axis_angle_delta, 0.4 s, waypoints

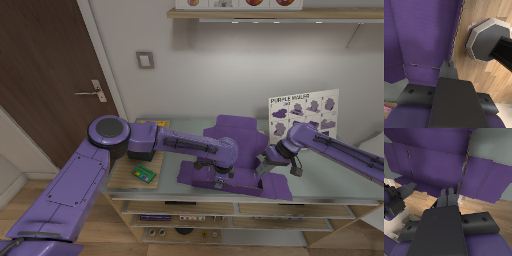R 558 -159 924, -8 35 -93, 38 -86 -35, 6. L 489 -1 871, 1 0 -100, -100 -7 -1, 3. Base. Head 14 41. Camera 131 21 1465, 74 19 -65, 24 -97 0

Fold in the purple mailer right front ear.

right position: 2.6 -0.6 0.4; rotation: -0.20 -0.22 0.95 39.0; gripper: 2.2
left position: 0.0 0.1 -0.4; rotation: 0.00 0.67 -0.74 0.4; gripper: 0.0
base: 0.0 0.0 0.0
